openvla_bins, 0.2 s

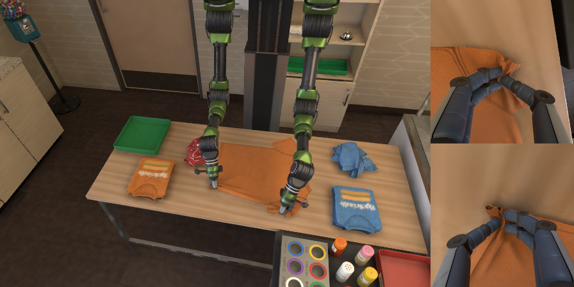R -6 201 1422, 5 67 74, -16 -72 67, 4, tips 0 -11 143, 12 11 145, -12 10 145. L 320 300 1303, 7 67 74, -67 58 -46, 0, tips 0 6 141, 12 -8 144, -12 -7 144. Base. Camera 1190, -6 -68 -73

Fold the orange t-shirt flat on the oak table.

129 130 126 128 128 128 59 128 123 128 128 133 128 128 133 128 128 128 128 128 128 128 0 128 128 128 128 128 128 128 128 128 128 128 128
